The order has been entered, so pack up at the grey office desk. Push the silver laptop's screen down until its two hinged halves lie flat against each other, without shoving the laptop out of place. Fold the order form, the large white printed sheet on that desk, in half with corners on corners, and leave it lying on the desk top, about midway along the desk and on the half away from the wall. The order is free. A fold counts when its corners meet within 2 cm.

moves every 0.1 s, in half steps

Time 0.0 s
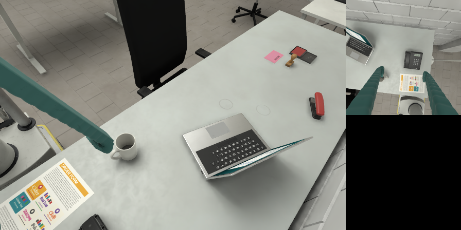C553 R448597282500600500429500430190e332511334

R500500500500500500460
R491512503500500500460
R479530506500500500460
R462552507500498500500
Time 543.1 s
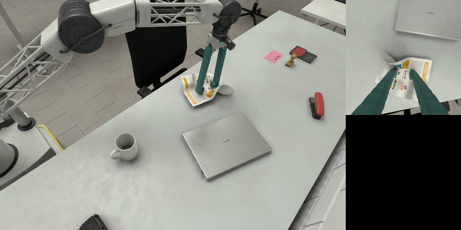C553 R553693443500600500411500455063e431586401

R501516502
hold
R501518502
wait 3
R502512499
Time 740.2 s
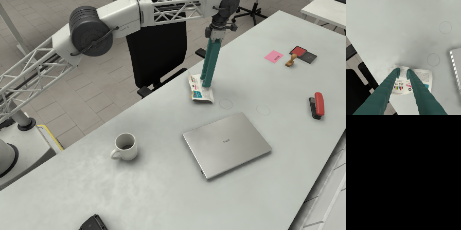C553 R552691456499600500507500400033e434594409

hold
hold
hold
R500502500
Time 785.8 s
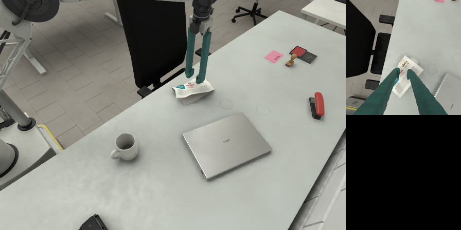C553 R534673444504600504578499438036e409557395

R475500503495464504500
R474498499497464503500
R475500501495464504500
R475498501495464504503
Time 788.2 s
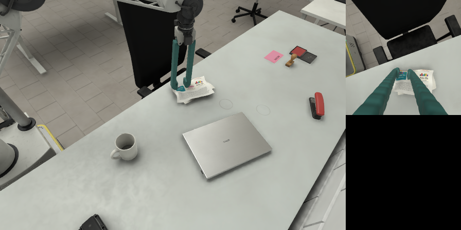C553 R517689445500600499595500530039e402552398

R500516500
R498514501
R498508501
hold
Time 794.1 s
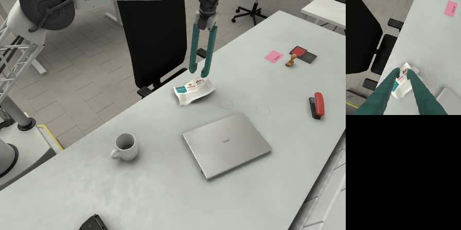C553 R541671453505600508585500447036e415565399

R541506513503532497500
R541510513501532497500
R541516513500534500496
R543516512500534500500
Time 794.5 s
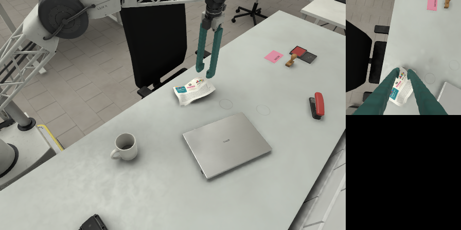C553 R550673455506600507570501428039e422573402

R543516514501534497500
R539518513499532498500
R524534508498520501500
R510556503498508505500
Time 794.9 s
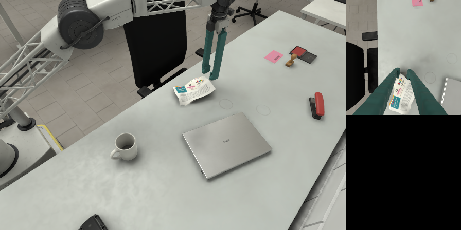C553 R557680457507600505556500417035e429585406

R502544499497502503500
R500526500
R498514501
R499514498
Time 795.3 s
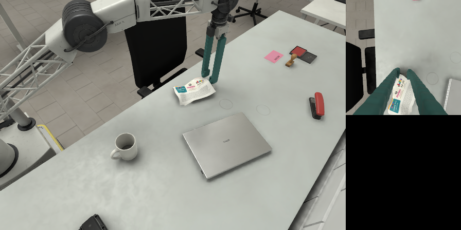C553 R557686457506600504555500417035e431589407

R500516500
R497512499499500503500
R497514499
R500518500
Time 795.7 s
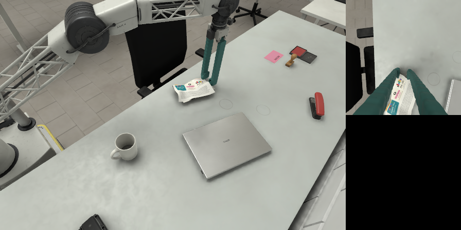C553 R557689457504600503555500417035e432590407

R500514500
R500514500
hold
hold
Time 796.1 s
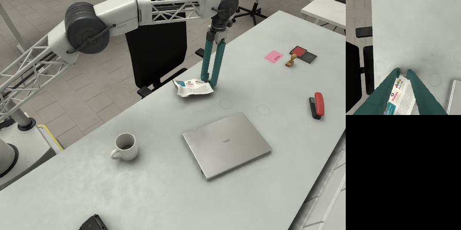C553 R557691457504600503555500417035e432591407

hold
R500502500
R499504498
R499506498
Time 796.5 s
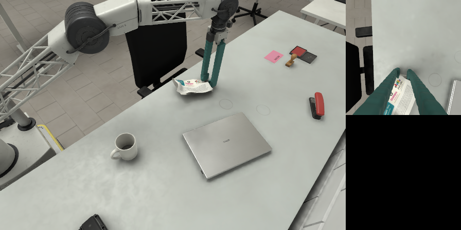C553 R557692457504600503555500417035e432591407

R500504500
R501506502
hold
hold
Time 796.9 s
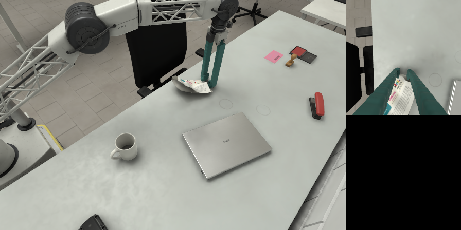C553 R557692457504600503555501417035e432591407

hold
R499504498
hold
hold
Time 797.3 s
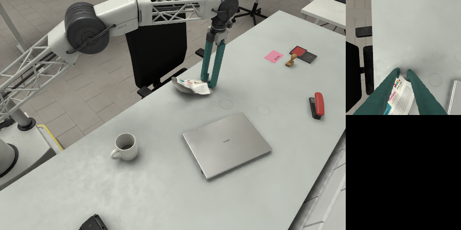C553 R557692457504600503555501417035e432591407

R500504500
hold
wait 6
R500506500
R500508500500500500505
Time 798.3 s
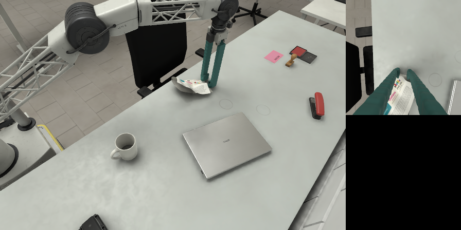C553 R557692457504600503555501417035e432591407

hold
R500510500
hold
hold
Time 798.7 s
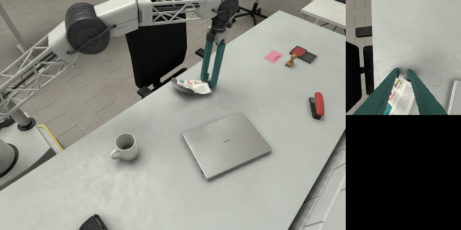C553 R557692457504600503555501417039e433591407

hold
R500510500499500498506
hold
R498510501500500500506
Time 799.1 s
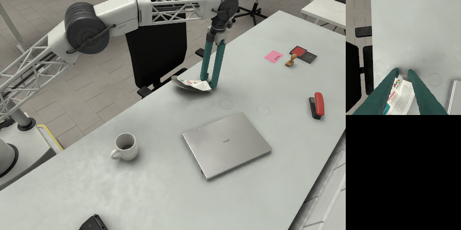C553 R557692457504600503555500417044e432591407

hold
R499510503499500498506
hold
R498510501497500499506
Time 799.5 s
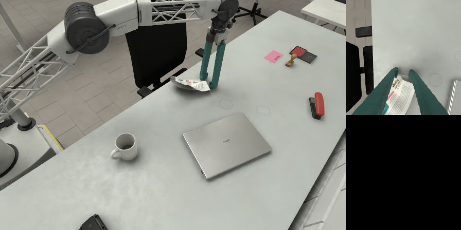C553 R557692457504600504555501417054e432590407

R500510500
R501510502
hold
R499510503499500498500
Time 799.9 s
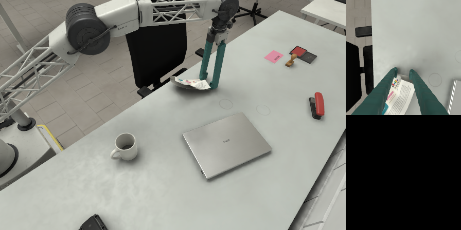C553 R557692457504600503555501417059e433592407

hold
hold
hold
hold
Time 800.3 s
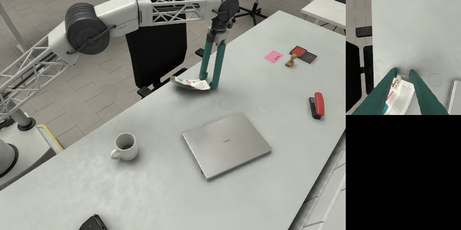C553 R557692457504600504555501417059e433591407

hold
R499508503492500495500
R499504503486502490495
R495504504486504492500
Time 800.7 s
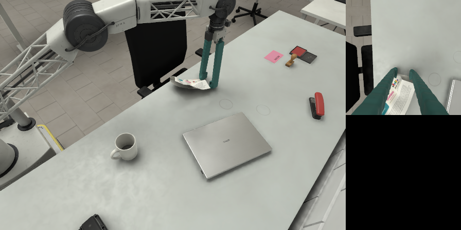C553 R556692458507600499555496416059e431590409

R494506502492508496490
R492508503496512499500
R491508505496512499490
R492508503496514499500
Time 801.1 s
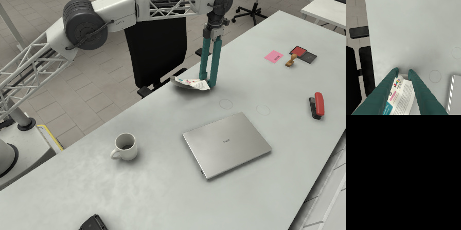C553 R555692458506600496548494413048e430590411

R494508500497514499495
R494510500500516500500
R496510499500514500500
R496510499498510501500
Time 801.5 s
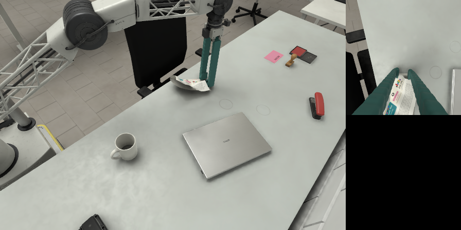C553 R554692458505600496539495408043e430590412

R498508501497504499500
R498508501
hold
hold
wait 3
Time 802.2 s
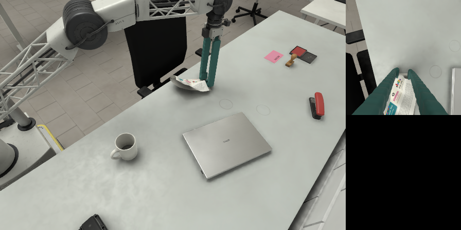C553 R554692458506600496538494408043e430590412

R498510501503500501500
R500512500508500504500
R499512498510500503500
R500512500510500503500
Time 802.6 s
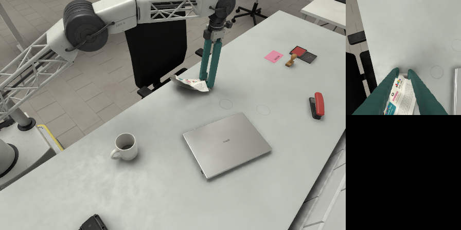C553 R554692458504600501538499408043e431590409

hold
R500510500503500501500
hold
hold
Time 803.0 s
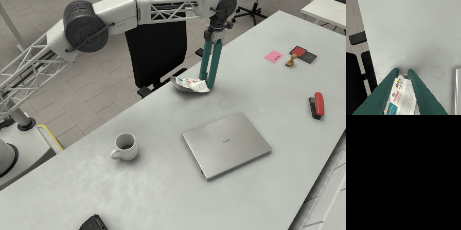C553 R554692458503600502538501408044e431590408

hold
hold
R500512500
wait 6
R500512500503500501505
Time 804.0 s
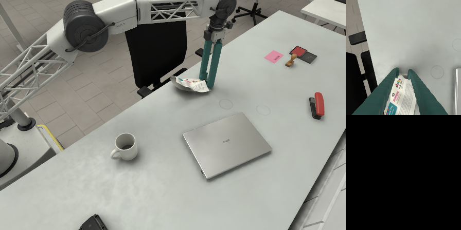C553 R554692458503600502538501408044e431590408

hold
hold
hold
hold
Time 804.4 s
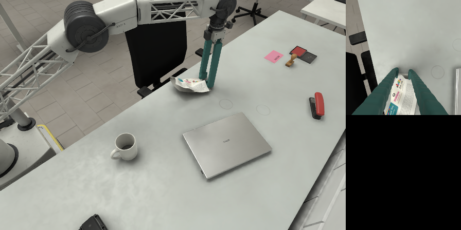C553 R554692459503600502538501408048e432590409

hold
R499512498503500501505
hold
R501514497
hold
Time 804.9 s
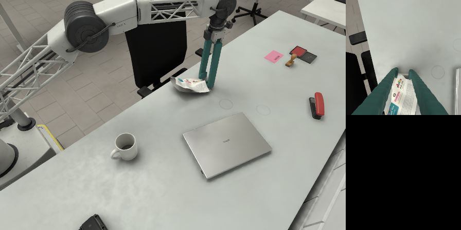C553 R554692459503600502538501408053e432591409

R501512497502500499506
hold
R501512496504500501500
R501512496
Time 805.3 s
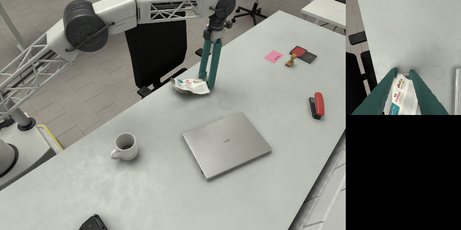C553 R554692459503600502538500408058e431590409

R501512497503500501505
hold
R501514497
R501512497
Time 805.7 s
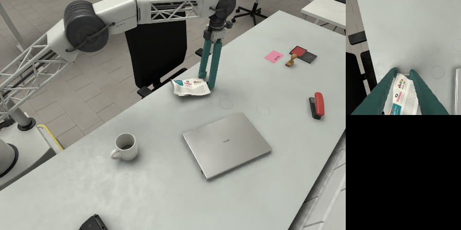C553 R554692458503600501538500408062e431590409

R501512497504500501505
hold
hold
R499514498
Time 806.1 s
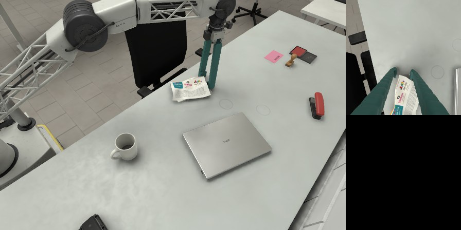C553 R554692458503600502538500408067e431590409

hold
R501512497
hold
hold
